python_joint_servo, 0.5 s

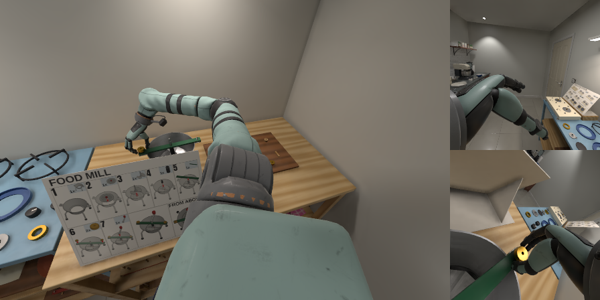R joints 17 79 -14 78 135 -79 -39, 429 -500 168, 0 0 -100, 65 76 0, 33, tips 12 17 105, 18 62 105, 3 62 105. L joints 29 123 18 133 -122 70 -71, 389 248 586, 70 -47 -54, -67 -69 -27, 81, tips 13 10 103, 18 -89 104, 3 -89 105. Torso joints 355. Base. Head -80 43. Camera 21 -83 630, 10 -72 -69, -98 -17 3
right.servo_j([0.289, 1.379, -0.253, 1.358, 2.348, -1.386, -0.675])
right.gripper.move(0.033)
right.move_thumb(0.012, 0.017, 0.105)
right.move_index(0.018, 0.062, 0.105)
right.move_middle(0.003, 0.062, 0.105)
left.servo_j([0.502, 2.140, 0.310, 2.325, -2.126, 1.214, -1.248])
left.gripper.move(0.081)
left.move_thumb(0.013, 0.010, 0.103)
left.move_index(0.018, -0.089, 0.104)
left.move_middle(0.003, -0.089, 0.105)
torso.move(0.355)
base.move(0.000, 0.000, 0.000)
head.move(-1.397, 0.754)

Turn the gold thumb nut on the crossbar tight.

right.servo_j([0.625, 1.224, -0.404, 0.995, 2.627, -2.088, -0.998])
right.gripper.move(0.032)
left.servo_j([0.508, 2.139, 0.310, 2.327, -2.126, 1.219, -1.250])
